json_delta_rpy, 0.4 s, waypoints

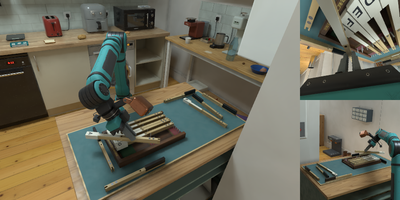R 830 -153 992, 26 53 -81, -91 42 -2, 12. Camera 1342 -302 1520, -77 33 -55, 36 93 4

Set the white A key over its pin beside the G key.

{"arm": {"position": {"x": -21.3, "y": 103.0, "z": -2.6}, "rotation": {"roll": 0.3, "pitch": 0.4, "yaw": 29.8}, "grip": 0.00}}
